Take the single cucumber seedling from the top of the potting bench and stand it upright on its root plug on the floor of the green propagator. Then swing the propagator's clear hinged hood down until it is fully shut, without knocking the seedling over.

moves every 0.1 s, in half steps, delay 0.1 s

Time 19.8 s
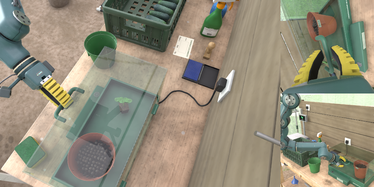C562 R448633311563560451443579524024e391577409

R469464525500500500540
R467450527500500500540
R473438521500500500540
R482438513500500500540
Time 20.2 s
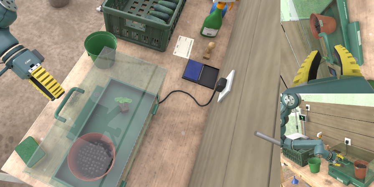C562 R442625316563560451443579524046e391574417

R490452507500500500532
R496472504
hold
R500498500
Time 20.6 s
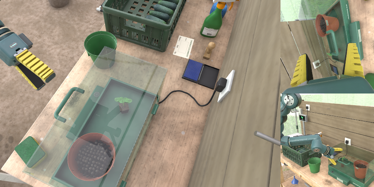C562 R439615318563560451443579524091e391571421

hold
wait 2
R500502500
R499504501
hold
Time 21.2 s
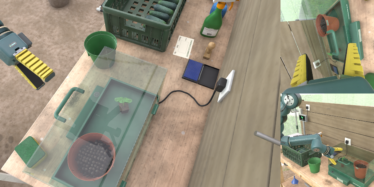C562 R439615318563560451443579524092e391572421

hold
hold
hold
hold
